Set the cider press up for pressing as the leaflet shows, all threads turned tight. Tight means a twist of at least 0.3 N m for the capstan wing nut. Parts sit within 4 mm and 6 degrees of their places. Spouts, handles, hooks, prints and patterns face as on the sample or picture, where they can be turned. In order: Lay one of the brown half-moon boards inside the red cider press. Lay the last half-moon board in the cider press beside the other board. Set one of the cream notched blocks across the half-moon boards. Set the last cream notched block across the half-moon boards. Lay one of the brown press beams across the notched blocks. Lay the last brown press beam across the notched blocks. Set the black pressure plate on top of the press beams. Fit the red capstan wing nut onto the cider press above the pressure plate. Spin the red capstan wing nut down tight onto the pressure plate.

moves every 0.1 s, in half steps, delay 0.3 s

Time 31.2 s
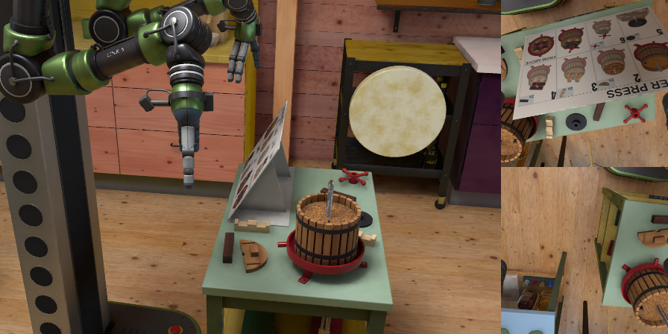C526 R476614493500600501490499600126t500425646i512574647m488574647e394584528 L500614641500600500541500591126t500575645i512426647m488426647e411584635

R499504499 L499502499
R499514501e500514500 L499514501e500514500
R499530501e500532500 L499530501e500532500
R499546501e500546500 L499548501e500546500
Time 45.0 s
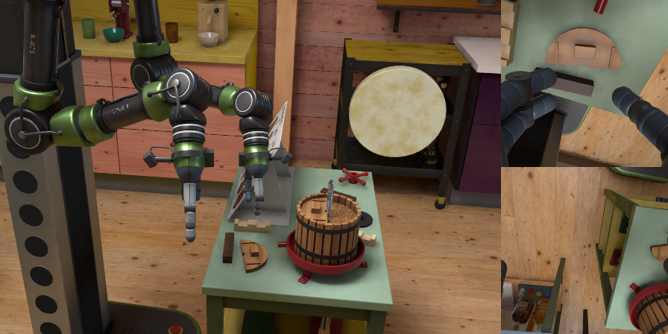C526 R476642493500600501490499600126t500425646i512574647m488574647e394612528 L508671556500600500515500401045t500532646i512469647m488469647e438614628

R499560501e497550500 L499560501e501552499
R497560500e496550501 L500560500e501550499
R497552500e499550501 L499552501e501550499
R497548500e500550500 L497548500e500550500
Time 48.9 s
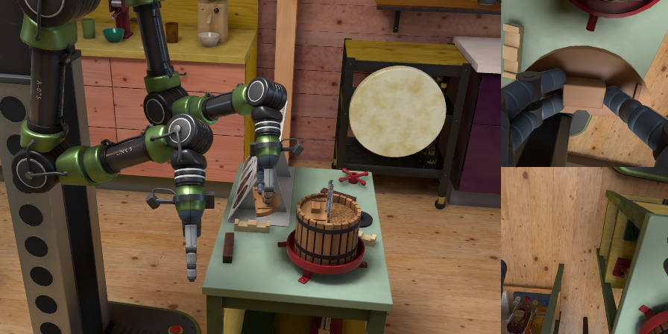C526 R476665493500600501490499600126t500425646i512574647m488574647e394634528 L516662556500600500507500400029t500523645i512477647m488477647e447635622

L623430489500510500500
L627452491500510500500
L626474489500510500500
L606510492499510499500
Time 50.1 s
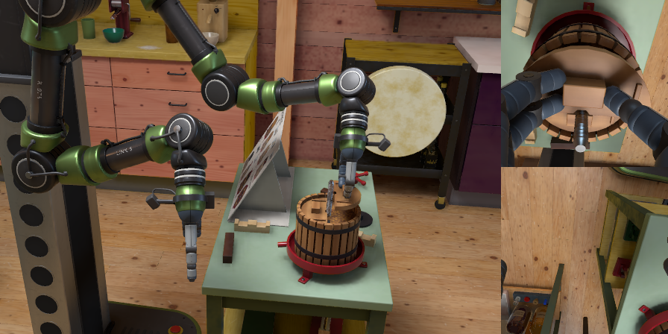C526 R476665493500600501490499600126t500425646i512574647m488574647e394634528 L562658551499600500490500401029t500523645i512477647m488477647e487615606

hold
hold
L496504501501502501500
L493512501
L493520501
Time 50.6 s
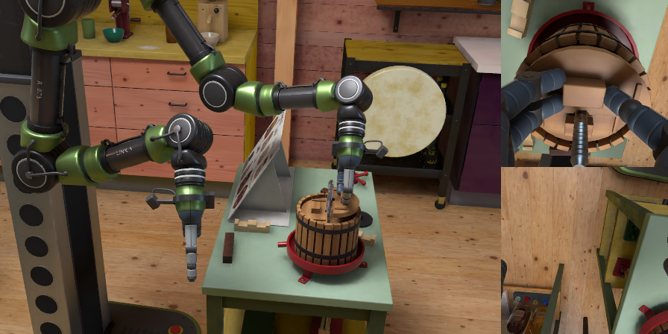C526 R476665493500600501490499600126t500425646i512574647m488574647e394634528 L561662551500600500490500401029t500523645i512477647m488477647e486617606

L496528501
L496530501
L497530500
L499524501
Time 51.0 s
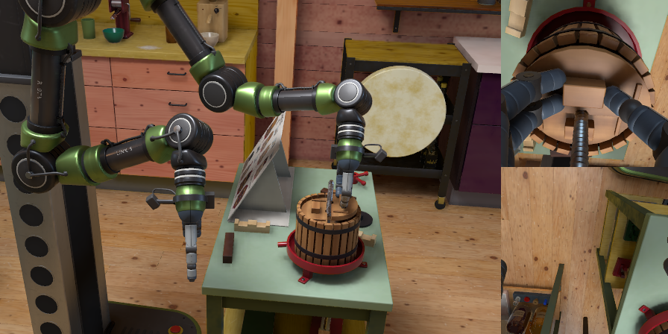C526 R476665493500600501490499600126t500425646i512574647m488574647e394634528 L561664551499600501489501401029t500523645i512477647m488477647e486617606

L499516501
hold
hold
L499500501
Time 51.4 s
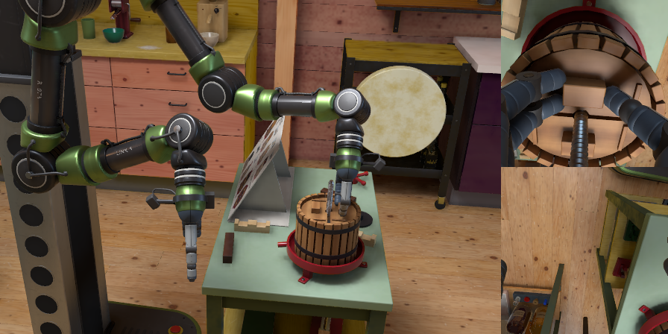C526 R476665493500600501490499600126t500425646i512574647m488574647e394634528 L560670551499600501489501401029t500523645i512477647m488477647e485617606

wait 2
L499502501t500497499i500503499m500503499
Lt500501500i500501500m500501500
Lt500502500i500498500m500498500
L499498501t500503500i500497500m500497500
L497490503t500504500i500495500m500495500
L497478503t500505500i500494500m500495500
L499462504500498500500t500504500i500496500
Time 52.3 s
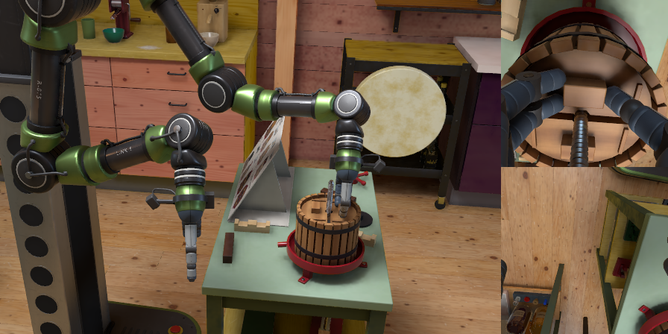C526 R476665493500600501490499600126t500425646i512574647m488574647e394634528 L561670551499600501489501401031t500524645i512477647m488476647e485617606

L500450506500496500500t500504500i500496500m500497500
L506448517501488501500t500511500i500490500m500489500
L513454530500478503500t500519501i500482500m500482500
L522470544500464503500t500525500i500475500m500475500
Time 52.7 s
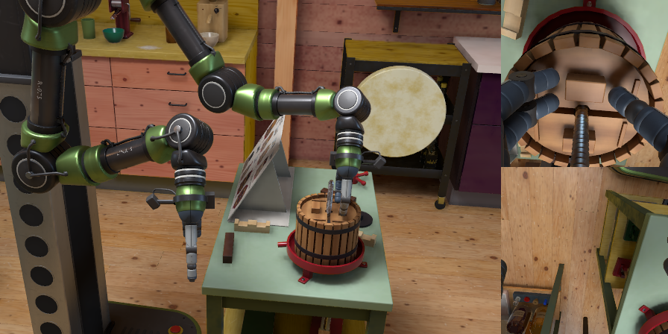C526 R476665493500600501490499600126t500425646i512574647m488574647e394634528 L560667551499600501489501401041t500529645i512471647m488471647e485617606

L530486555500454506500t500526500i500474500m500474500
L536504561499444507500
L541516560497438509500m500490499
L541532558496436507500
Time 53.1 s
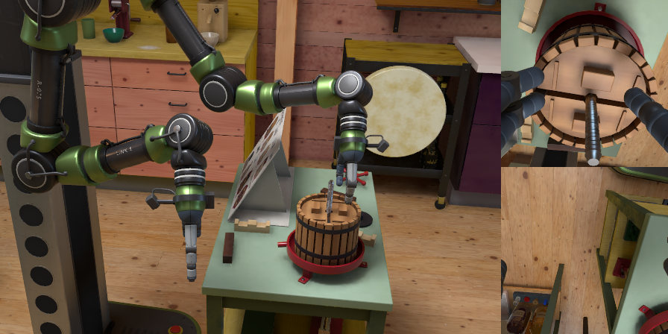C526 R476665493500600501490499600126t500425646i512574647m488574647e394634528 L563659555498600501501501400073t500546646i512455647m488456647e486617608

L540542553497436506500
L536554549497436506500
L531562542494438506500
L523570537494438506500
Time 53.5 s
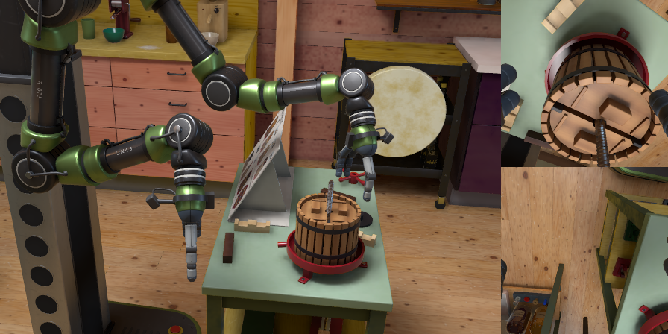C526 R476665493500600501490499600126t500425646i512574647m488574647e394634528 L570662566493600498537501407109t500563646i512438647m488438647e487618613

L517576531493440504500
L509580525494442503500
L503580520493448501500
L499574513496460501500
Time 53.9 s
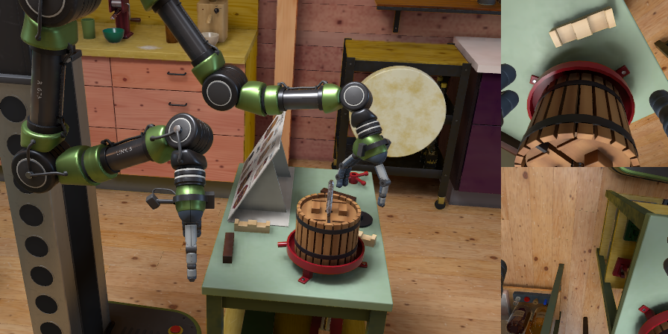C526 R476665493500600501490499600126t500425646i512574647m488574647e394634528 L576673573490599492569501428109t500564645i512438647m488438647e486619616

L499564507497474500500
L500548503499486499500
L500532500
L500516500
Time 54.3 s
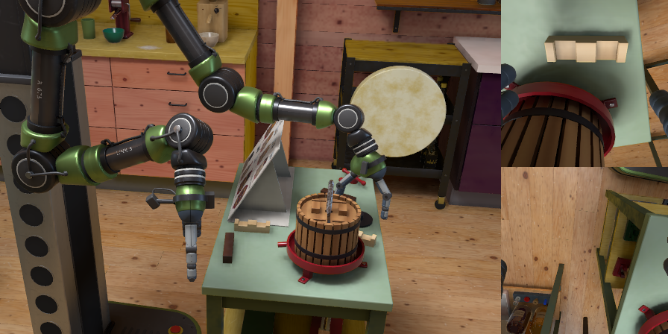C526 R476665493500600501490499600126t500425646i512574647m488574647e394634528 L577687577491598485589501454109t500564645i512438647m488438646e484621618

hold
L499500501500500500500
hold
hold
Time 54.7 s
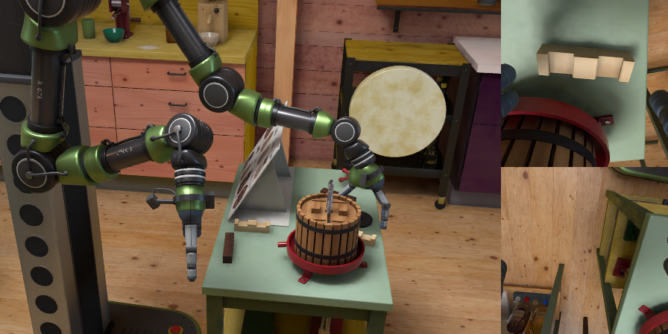C526 R476665493500600501490499600126t500425646i512574647m488574647e394634528 L577694577493598484592500460109t500564645i512438647m488437646e484621617

L499512501
L499526501
L499538501
L499544501t500496500i500503500m500505500
L497540500t500490500i500510500
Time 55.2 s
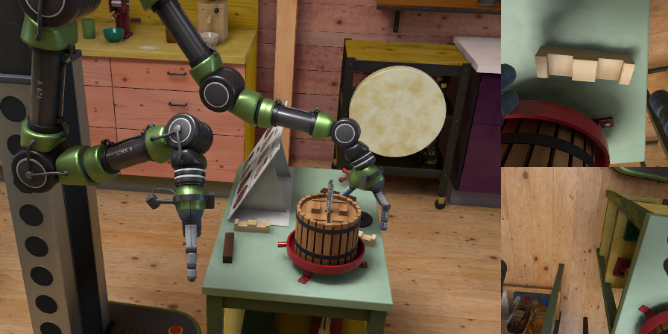C526 R476665493500600501490499600126t500425646i512574647m488574647e394634528 L577696577492598484592500460109t500564645i512438647m488437646e484621617

L499530501t500495500m500505500
L497516500t500495500i500504500m500505500
Lt500496500m500506500
Lt500497500i500501500m500502500
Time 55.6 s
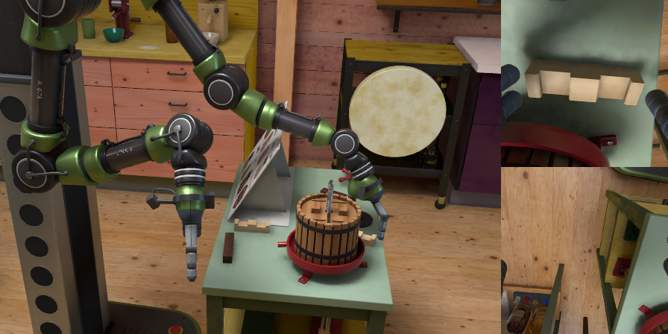C526 R476665493500600501490499600126t500425646i512574647m488574647e394634528 L578703577492598484592500460099t500558646i512443647m488441646e487619616

Lt500493501i500506500m500504501
Lt500490501i500510500m500507501
Lt500489501m500509501
Lt500488501i500511501m500510501
L499496501t500488500
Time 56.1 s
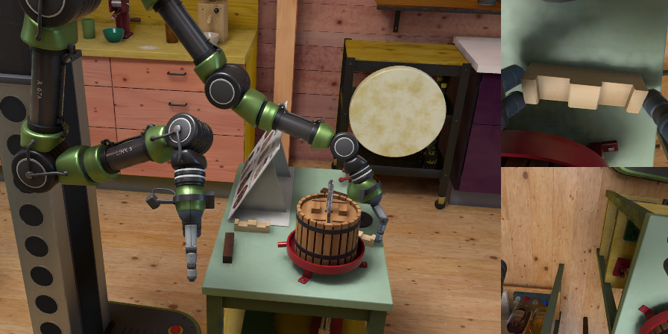C526 R476665493500600501490499600126t500425646i512574647m488574647e394634528 L577705577493598484592500460094t500556645i512445647m488444646e488618616

L499478501
L499456501500504500500
L499428501500522500500
L499406501500544500500
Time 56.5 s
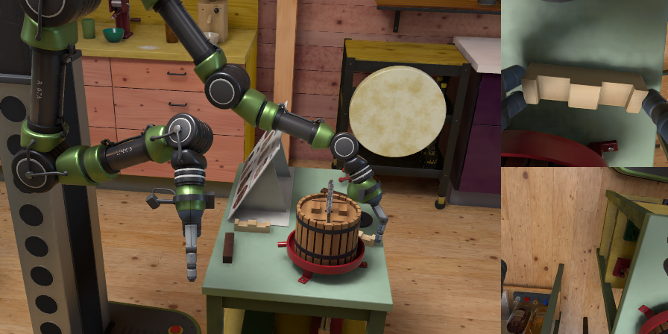C526 R476665493500600501490499600126t500425646i512574647m488574647e394634528 L577704577493598484592500460092t500555646i512446647m488446647e488618616

L500400503500572500500
L500408503500592500500
L501420501499604501500
L501428501499608501500
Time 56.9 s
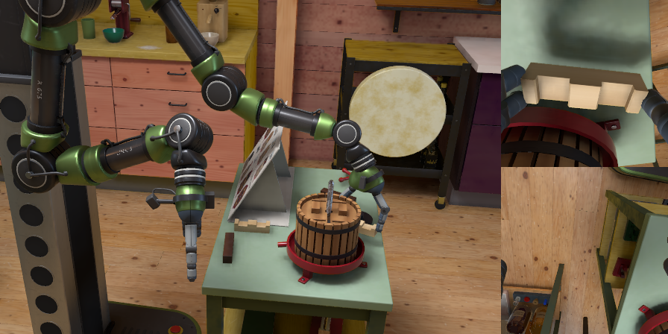C526 R476665493500600501490499600126t500425646i512574647m488574647e394634528 L577694578491598485586500449092t500554645i512446647m488445647e486620618

L500434503499610501500
L499436504499610501500
L496438504499610501500
L494436503500608500500
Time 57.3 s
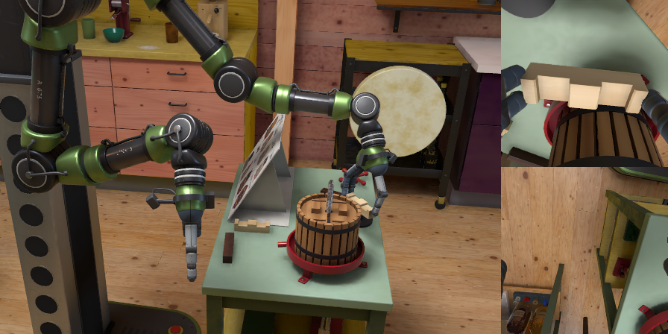C526 R476665493500600501490499600126t500425646i512574647m488574647e394634528 L577679578484598493543501410092t500554645i512446647m488445647e495612618

L492436503501606493500
L490438504501600484500
L489448503500576472500
L489460506498550462500
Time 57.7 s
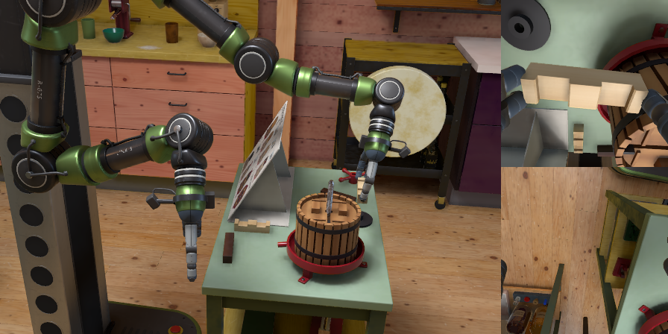C526 R476665493500600500490499600126t500425646i512574647m488574647e394634528 L578669579484599505477501403092t500554645i512446647m488445647e508598614

L487468507497534455500
L487470507497532449500
L484466507500542441500
L484462507507556431500
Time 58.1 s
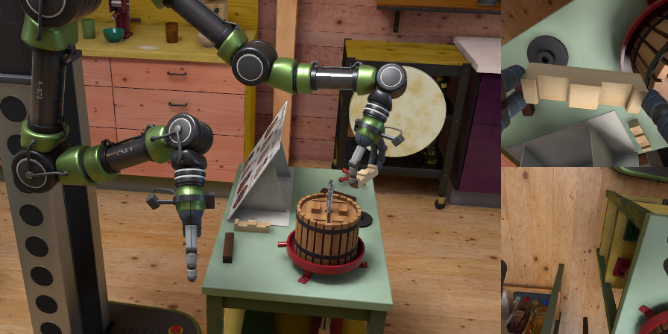C526 R476665493500600501490499600126t500425646i512574647m488574647e393634528 L577659580503600509434509425092t500554645i512446647m488445647e504602612

L484460507516570429500
L484460507529578433500
L484464507539582443500
L486466506549584453500
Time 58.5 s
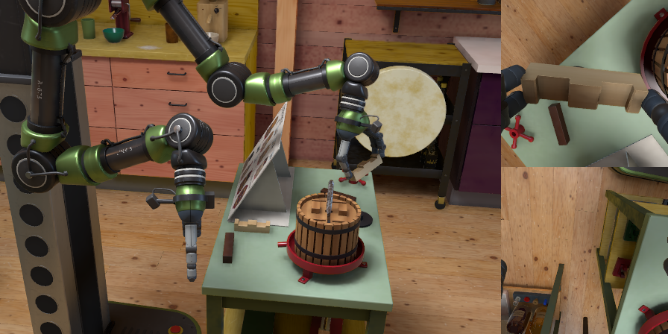C526 R476665493500600501490499600126t500425646i512574647m488574647e394634528 L576654581539592503424534444092t500554645i512446647m488445647e487618615

L486468506559584463500
L487468504565582471500
L487468504571580480500
L486468506573578488500
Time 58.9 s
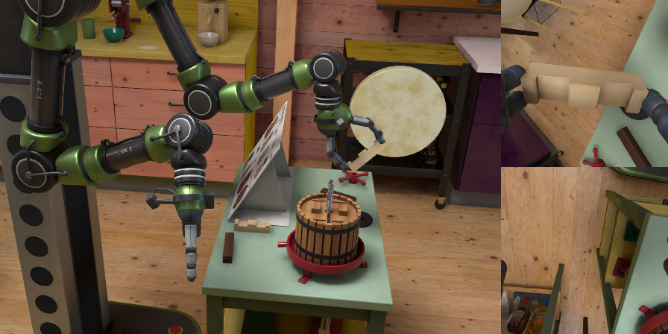C526 R476665493500600501490499600126t500425646i512574647m488574647e394634528 L574647582569572492428569493092t500554645i512446647m488445647e473627616

L484466504579576497500
L482466502581574504500
L477464500582572514500
L469466497579570522500
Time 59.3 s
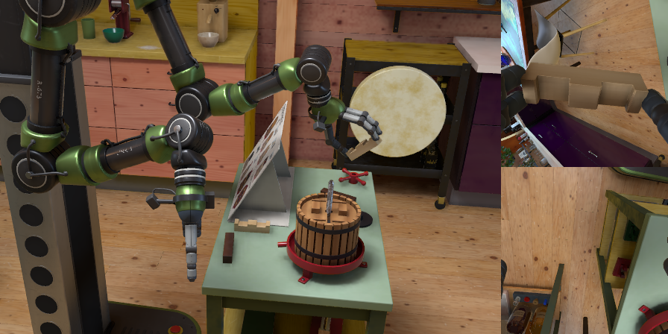C526 R476665493500600501490499600126t500425646i512574647m488574647e394634528 L572641582573566484451568555092t500554645i512446647m488445647e469628615

L460472492572572532500
L453482485563576542500
L452502475546580551500
L455520469532584553500
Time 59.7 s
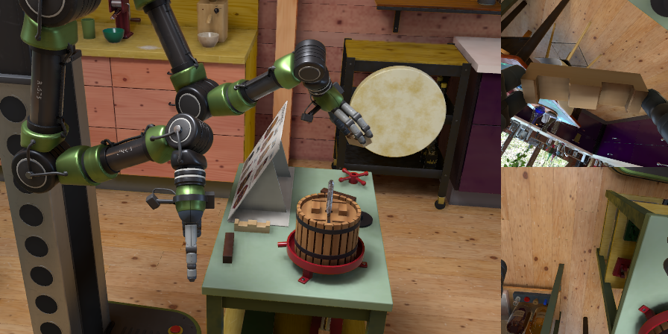C526 R476665493500600501490499600126t500425646i512574647m488574647e394634528 L568635582562578488483527595092t500554645i512446647m488445647e470627611

L463532469520592545500
L473538471513600532500
L477540472507604518500
L481544470501608507500
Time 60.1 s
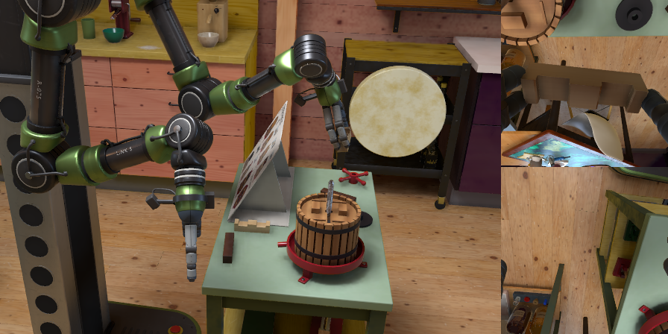C526 R476665493500600501490499600126t500425646i512574647m488574647e394634528 L560635578532594492528498596092t500554645i512446647m488445647e473624607

L484548468499608501500
L487556465499606499500
L491564458499596499500
L494570455499582499500
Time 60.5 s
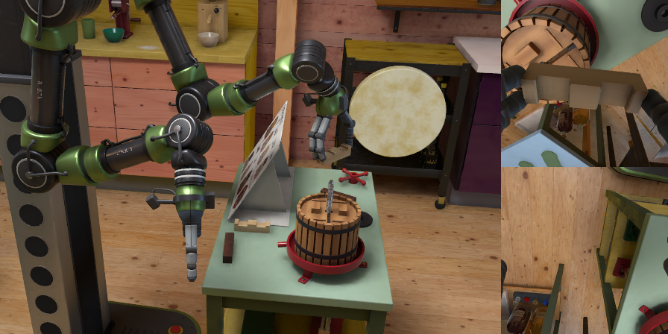C526 R476665493500600501490499600126t500425646i512574647m488574647e394634528 L555643572510598485580501560092t500554645i512446647m488445647e470627610

L495562459499558499500
L497548469499534499500
L497526483
hold
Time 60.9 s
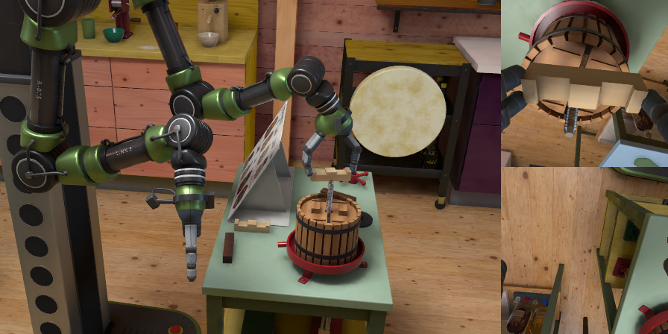C526 R476665493500600501490499600126t500425646i512574647m488574647e394634528 L554654565500598483600501504092t500554645i512446647m488445647e466629614

hold
hold
L500506500497500500500
L500514500
